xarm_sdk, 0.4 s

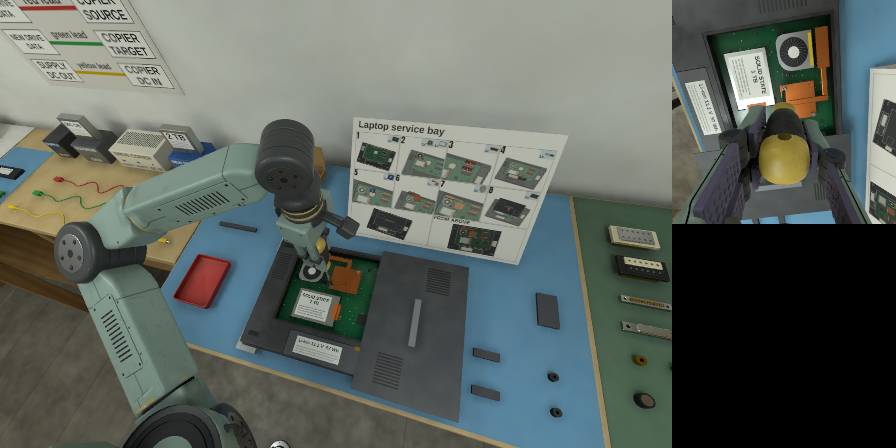R 574 -63 1063, 0 0 -100, 99 -15 0, 31. Base. Camera 342 -226 1562, 50 25 -83, 28 -95 -12
arm.set_servo_cartesian([573.5, -62.9, 1063.1, 179.8, -0.1, 81.3])
arm.set_gripper_position(218)
base.move(0.0, 0.0, 0.0)

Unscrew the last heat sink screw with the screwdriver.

arm.set_servo_cartesian([575.5, -64.1, 1062.7, 179.7, -0.2, 27.1])
arm.set_gripper_position(0)
base.move(0.1, 0.0, 0.0)
